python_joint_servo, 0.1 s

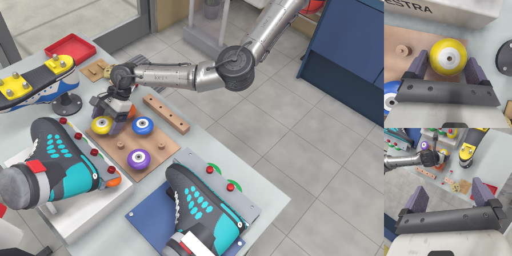R joints 68 50 -38 127 -104 88 33, 485 -192 392, 54 43 -72, 56 -82 -7, 94. L joints 67 12 -89 68 37 -62 -111, 673 27 29, 57 0 -82, -1 -100 0, 79. Torso joints 383. Camera 988 645 865, -47 -39 -79, -69 72 6
right.servo_j([1.188, 0.867, -0.667, 2.209, -1.811, 1.537, 0.581])
right.gripper.move(0.094)
left.servo_j([1.163, 0.208, -1.551, 1.191, 0.642, -1.086, -1.932])
left.gripper.move(0.079)
torso.move(0.383)

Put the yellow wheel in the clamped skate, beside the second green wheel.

left.gripper.move(0.039)
